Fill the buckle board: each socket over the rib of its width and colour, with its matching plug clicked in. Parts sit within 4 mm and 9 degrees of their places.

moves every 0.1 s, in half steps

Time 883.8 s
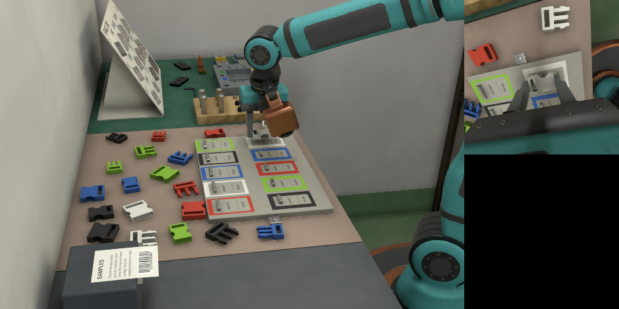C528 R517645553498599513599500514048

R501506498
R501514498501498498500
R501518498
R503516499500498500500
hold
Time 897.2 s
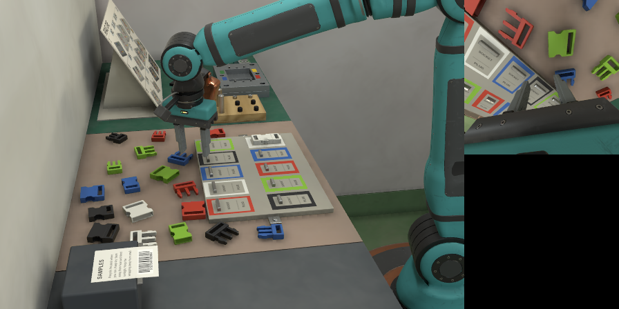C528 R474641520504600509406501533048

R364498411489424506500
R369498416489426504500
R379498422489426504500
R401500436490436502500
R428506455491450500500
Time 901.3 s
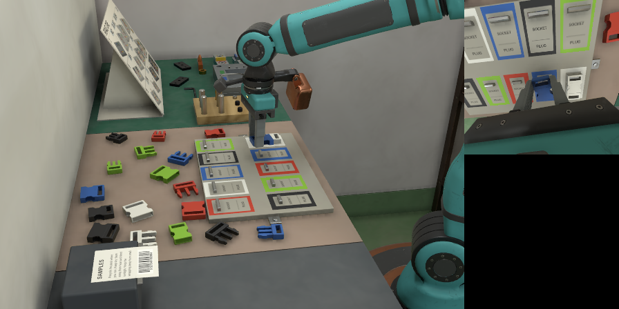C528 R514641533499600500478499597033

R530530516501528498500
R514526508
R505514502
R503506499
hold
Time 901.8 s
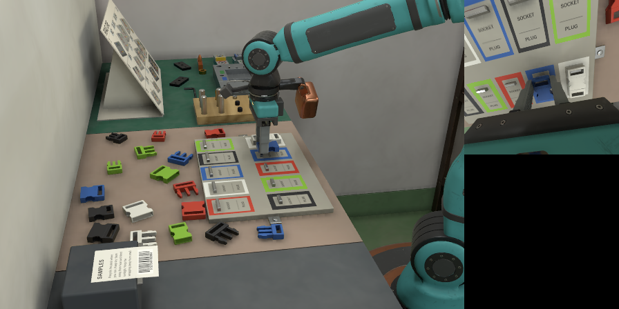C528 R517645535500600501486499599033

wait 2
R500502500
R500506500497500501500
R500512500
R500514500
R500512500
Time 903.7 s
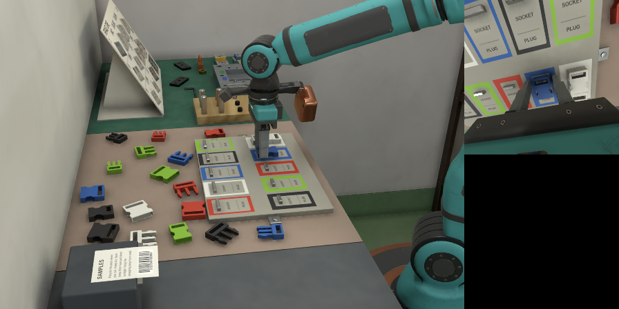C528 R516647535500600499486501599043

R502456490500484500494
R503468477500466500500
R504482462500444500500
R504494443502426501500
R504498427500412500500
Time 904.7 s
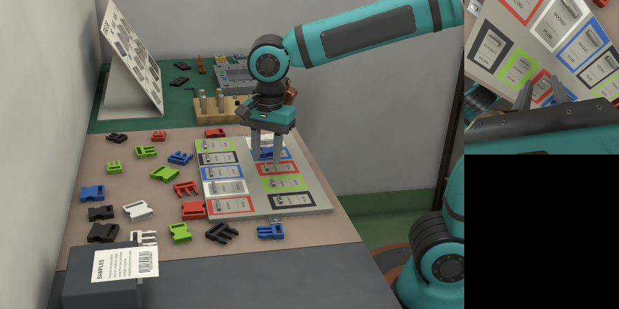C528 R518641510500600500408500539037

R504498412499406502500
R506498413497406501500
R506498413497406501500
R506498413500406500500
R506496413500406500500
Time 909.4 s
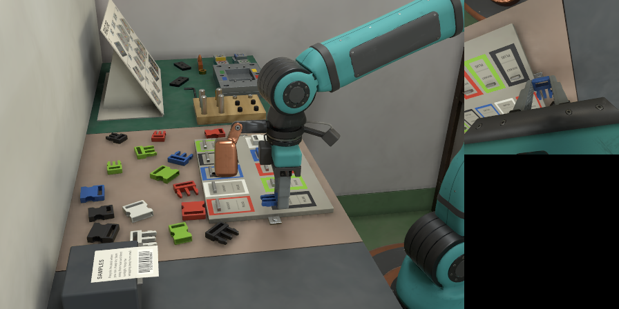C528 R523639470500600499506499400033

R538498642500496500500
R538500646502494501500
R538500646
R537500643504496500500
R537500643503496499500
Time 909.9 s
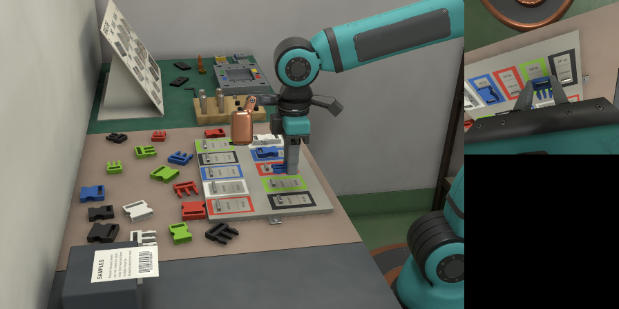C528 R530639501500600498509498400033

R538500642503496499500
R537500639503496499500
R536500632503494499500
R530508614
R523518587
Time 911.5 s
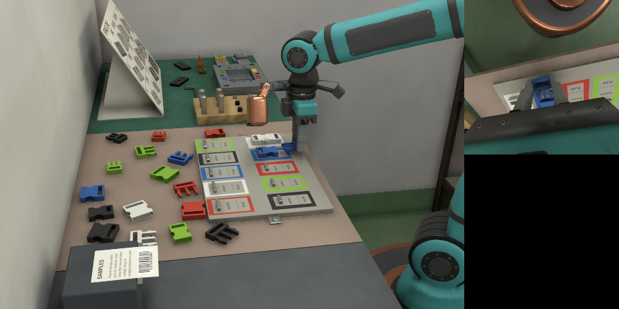C528 R539646538500600500514500401033

R494512499
R489510500
R487506499
R484502497
R477500497
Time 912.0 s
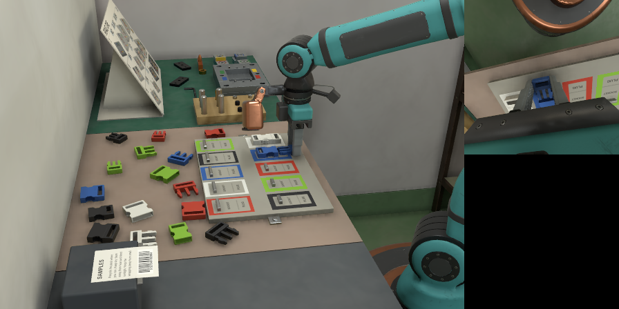C528 R536649538500600500514500401033

R473498497
R469498495
R471498496500500500500
R471498496
R476498496
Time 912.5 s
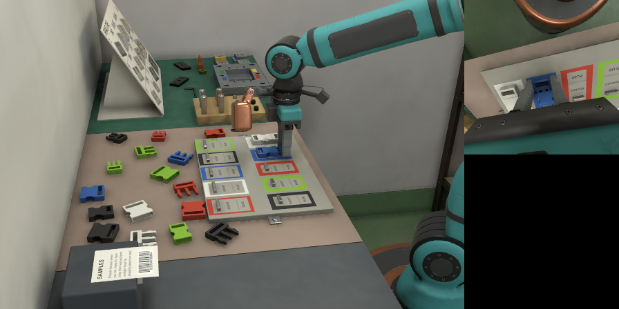C528 R529649537500600500514500401033

R484498497
hold
R500500500
R506500501
R508500501
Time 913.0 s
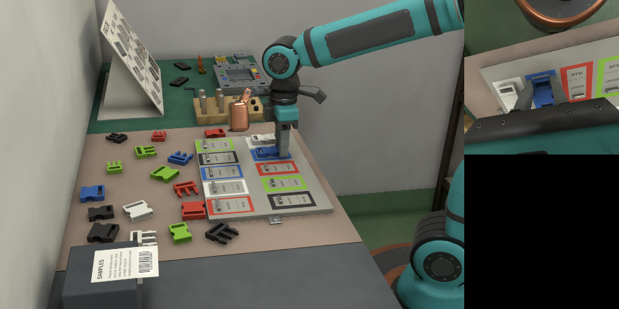C528 R529649537500600500514500401033

hold
hold
hold
R504498500501500498510
hold
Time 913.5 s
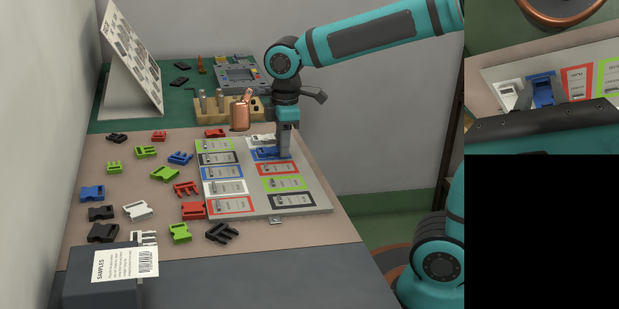C528 R529649537500600500514500401043

hold
hold
R502496501
R502486501
R502472501
R497460503499494502500
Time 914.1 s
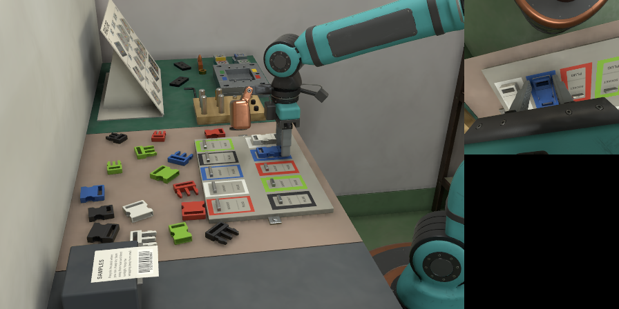C528 R529647537501600500514500401043

R490456509499482502521
R473470521500460500500
R457484533500440500500
R436496550500420500500
R420498561500410500500
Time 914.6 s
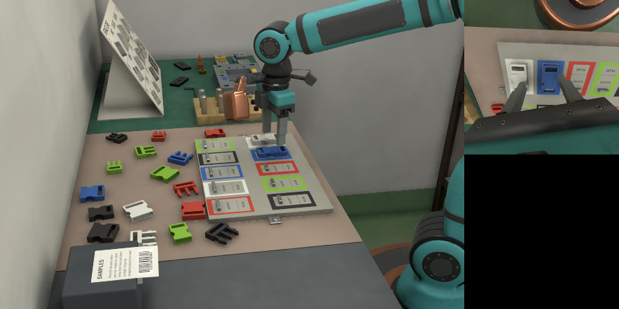C528 R522641542500600500546500411064

R410500569500404500500
R407498572500402500500
R406498574500402500500
R407498572502402501500
R413498568502404501500
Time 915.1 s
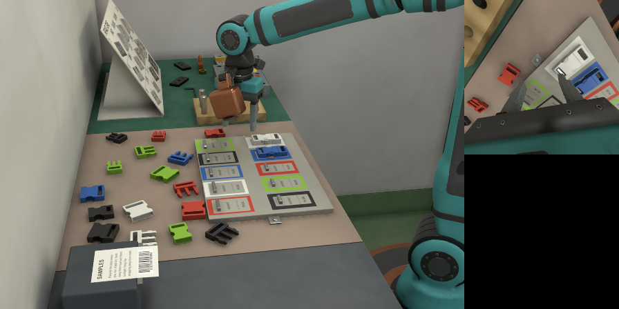C528 R501641558501600500594499466064

R423500560500408500500
R440502546500422500500
R458510531500440500500
R477516516501464503500
R492518508
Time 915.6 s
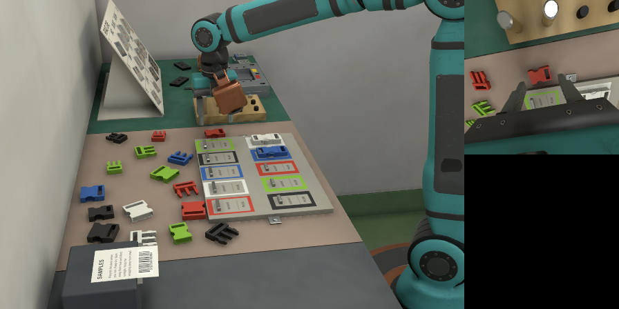C528 R488643568501600500598500521064

R500514500
R503506499500500500500
hold
hold
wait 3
R502496496
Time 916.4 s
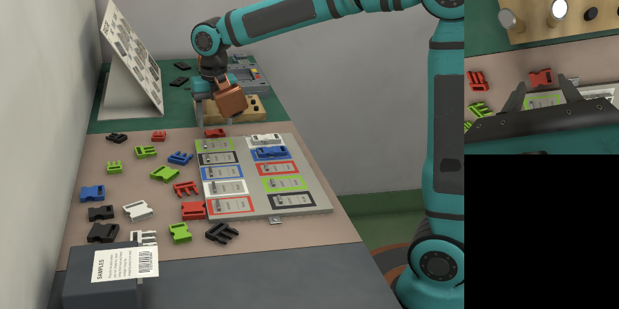C528 R488645568500600500597500523064

hold
hold
R503498499
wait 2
R503502499
R501508498
R501520498500498500500
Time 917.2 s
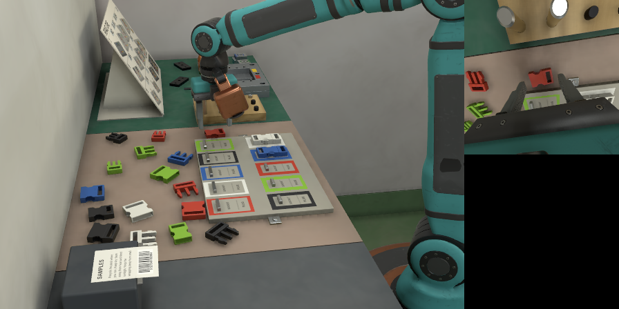C528 R488646568500600500597500523064

R501530498
R503530499
R503524499
R503510499502500501500
R503502499502500501475
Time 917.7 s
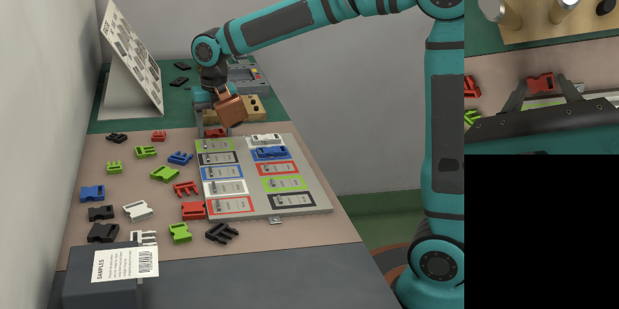C528 R488652568500600500597500524064

hold
hold
R501498498
R501496498
R501484498
R503468497500502500500
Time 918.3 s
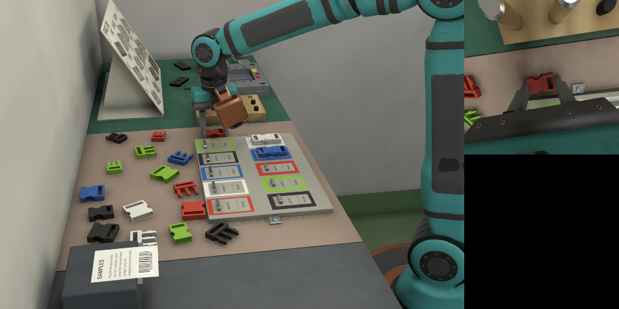C528 R488652568500600500597500524048

R504442495500508500500
R506426492500518500500
R513436482500540500500
R521458472500562500500
R529482458500582500500
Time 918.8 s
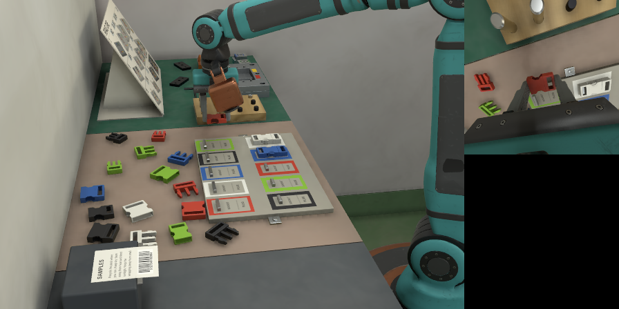C528 R489640565500600500600500502048

R535492450500592500500
R540498445499598502500
R540498444499598502500
R540498444499600502500
R541496442500598500500
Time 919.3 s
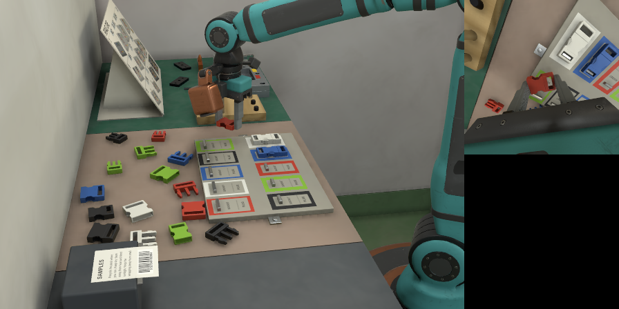C528 R497639554500600500575500434048

R541496442500600500500
R541496442500598500500
R540498444500600500500
R540498444500600500500
R540498444500598500500
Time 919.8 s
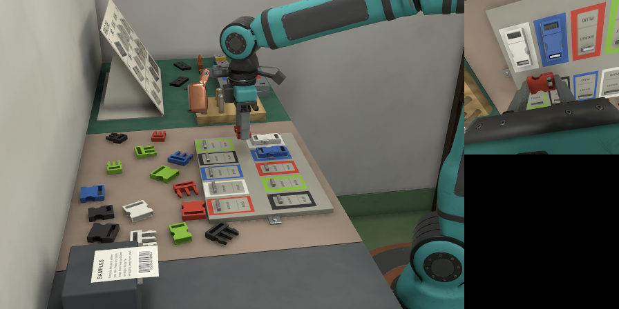C528 R506639541500600500508500400048

R540498444499598502500
R540498444499598502500
R540498444500600500500
R541498442500600500500
R540498444500598500500
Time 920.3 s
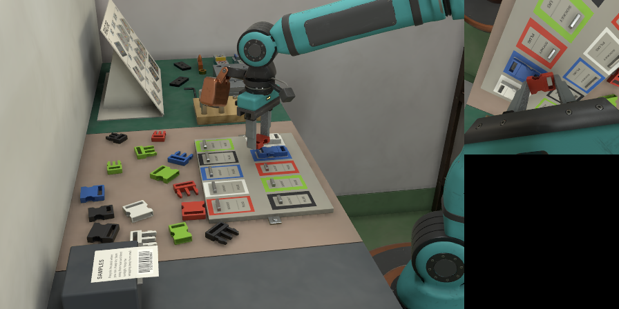C528 R515639529500600500437500422048

R537498446500598500500
R535500452500594500500
R526512461500580500500
R520522474500560500500
R511528485500536500500
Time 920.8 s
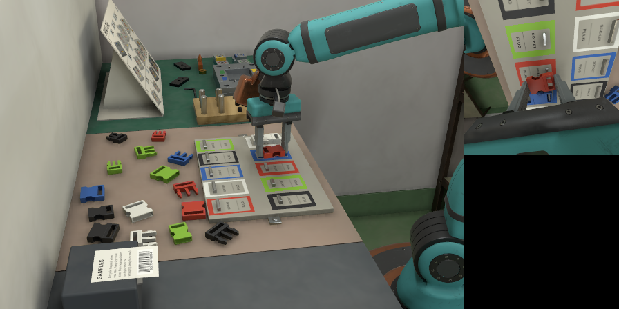C528 R522641519500600501403500477048

R507528494498518499500
R503518499
R502508501500502500500
hold
hold
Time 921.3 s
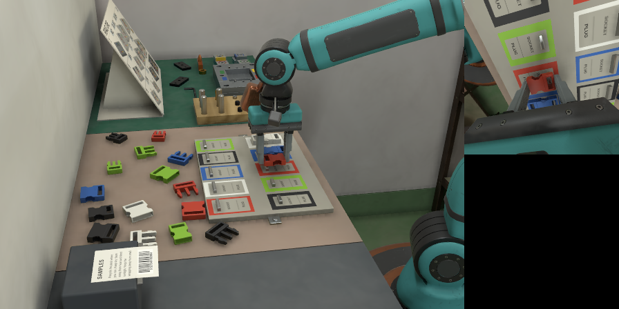C528 R522645518500600500401500486048

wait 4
R502500501
hold
hold
hold
R500500500
R500506500500502500500
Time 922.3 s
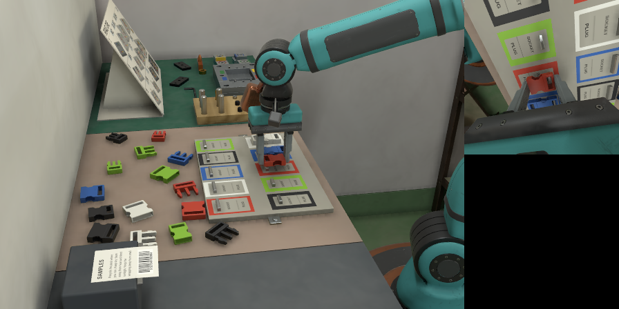C528 R522646518500600500401500486048

R500514500
R500518500498502499500
R500514500
R500510500
hold
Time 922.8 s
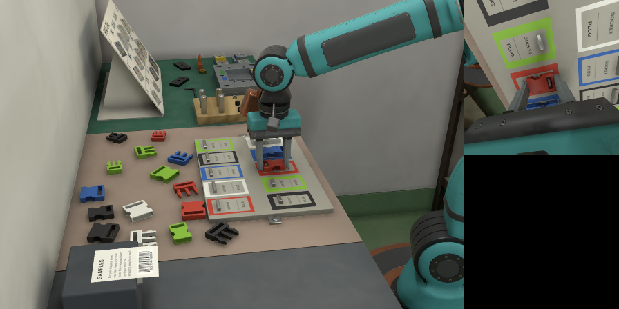C528 R522649518501600499401501487048

hold
hold
R502498501499500502511
hold
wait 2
R503496499
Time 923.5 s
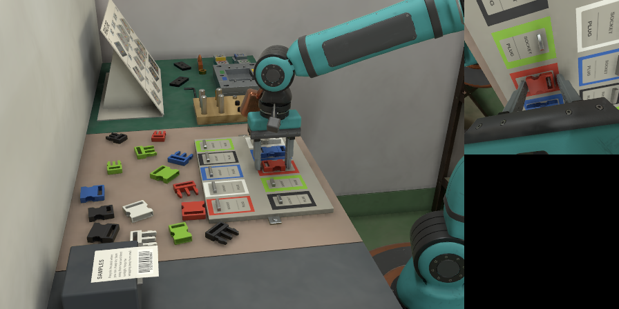C528 R522649518500600499401500487059

R503484499
R500470500
R496458505
R487456510500500500489
R465468524501502498500
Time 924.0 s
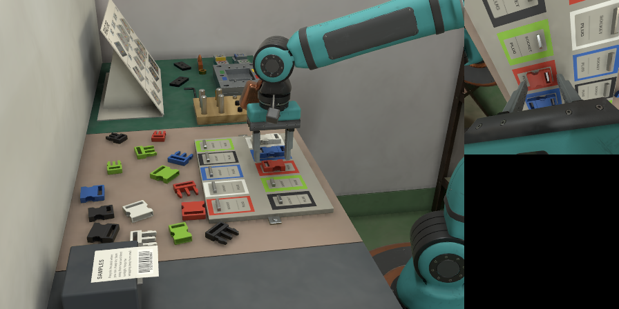C528 R521643519500600499401500487058

R439484539500506500500
R409496558500508500500
R387500572500508500500
R372498581502508501500
R366498585502508501500
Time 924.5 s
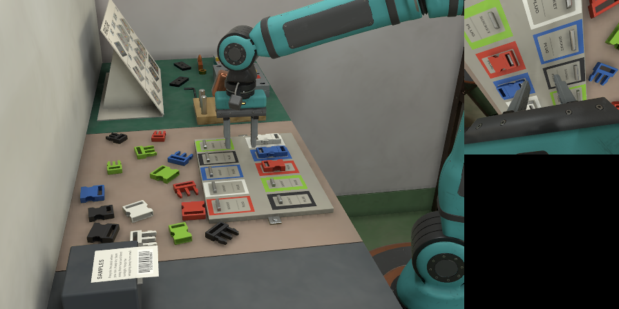C528 R501641531500600499400500492048

R366498585502508501500
R366498585502508501500
R366498585502508501500
R369498584501508503500
R376498578499508502500
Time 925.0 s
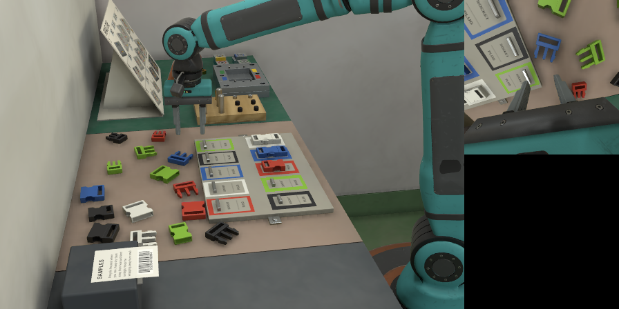C528 R470641550501600500400501498048

R390500571499508502500
R415502554502506501500
R443508536502506501500
R470514517
R488518508
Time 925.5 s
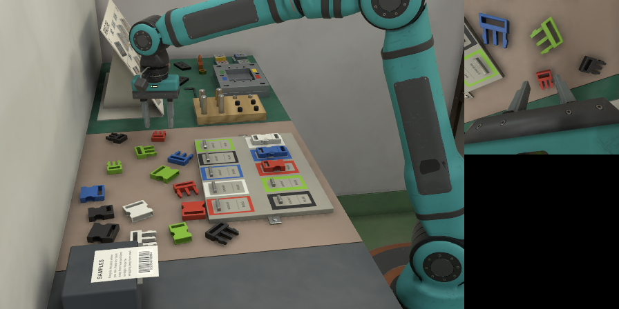C528 R452643561501600500400501503048

R497514501
R500506500
hold
hold
R501502498
R502508496
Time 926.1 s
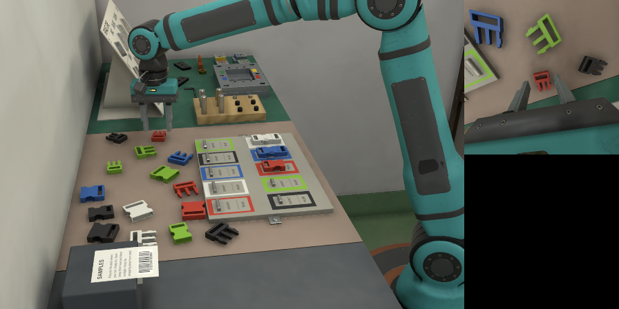C528 R451645562500600500400500503048

R502522496
R502530496
R502530496
R501522498
R501510498
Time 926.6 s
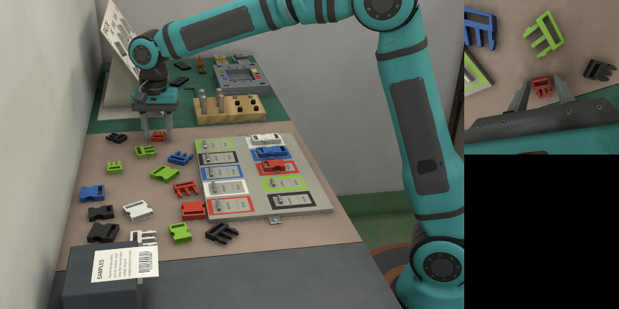C528 R451651561500600500400500503048

R503502499500498500470
hold
hold
R501498498
R501496498
R501484498
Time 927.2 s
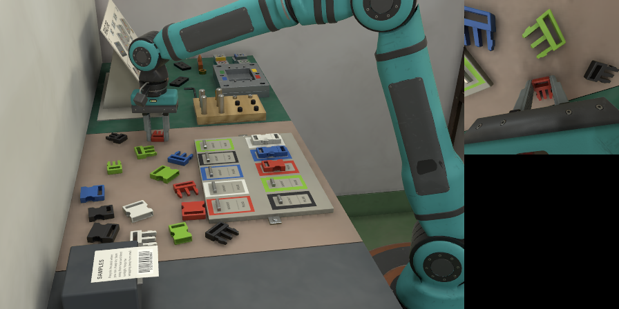C528 R451652561500600500400500502033

R503468499
R511442496501496503500
R521426492501486503500
R547434479500470500500
R573458464500452500500
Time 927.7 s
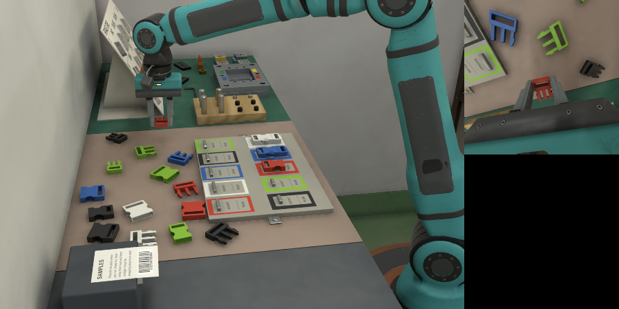C528 R456640559500600500400500491033

R605482450500438500500
R630492439500430500500
R646496433500426500500
R649498431500426500500
R649498431500426500500
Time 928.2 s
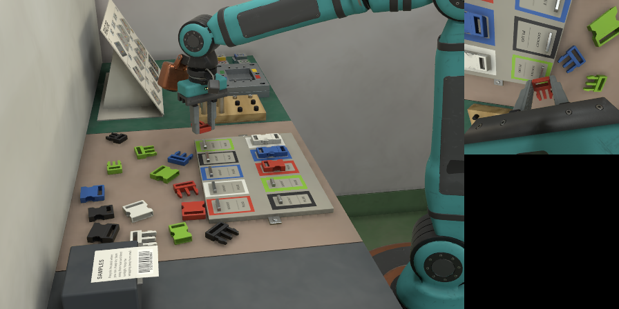C528 R485639546499600500420499440033

R649498431501426498500
R651498431501424498500
R651498431500424500500
R651498431498426499500
R648498432498426499500
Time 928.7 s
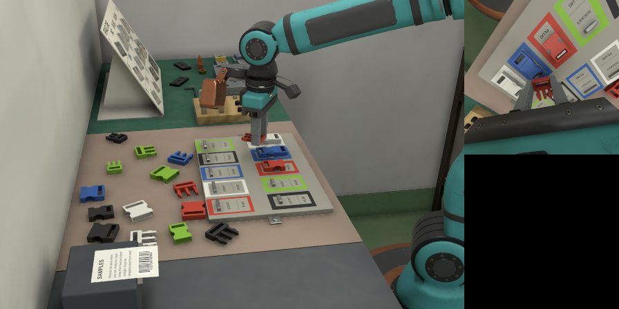C528 R518639532499600500466500406033

R638498436499428497500
R624502443500430500500
R596512457500442500500
R568524471500456500500
R535530485499476497500
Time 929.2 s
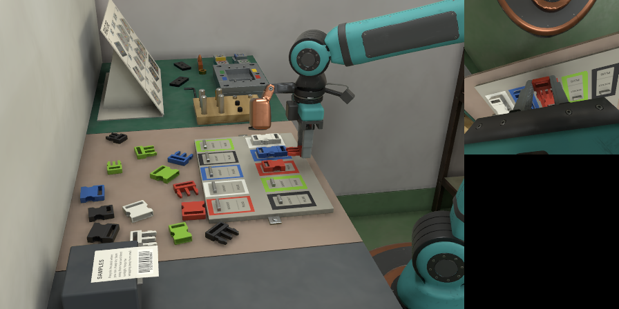C528 R541642521499600501511501401033

R516526494499488497500
R503516499
hold
hold
hold
R502502501
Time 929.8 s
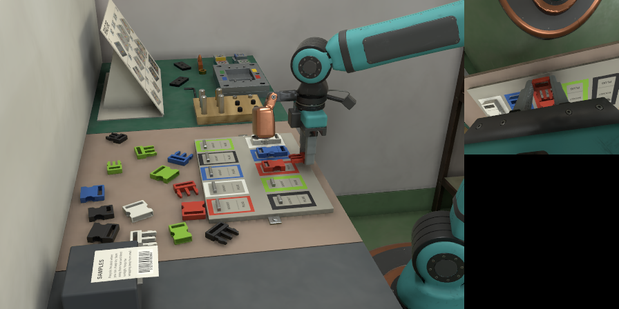C528 R542645521500600500514500401033

R500506500
R498512499
R496516500
R492516499
R489512500
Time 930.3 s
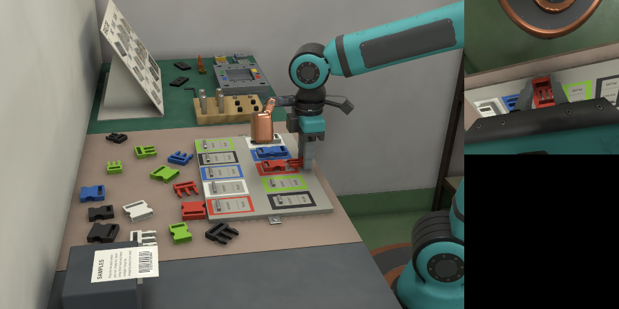C528 R540649521500600500514500401033

R486504498499502502500
R483500499
R477500498
R473500497
R469500495
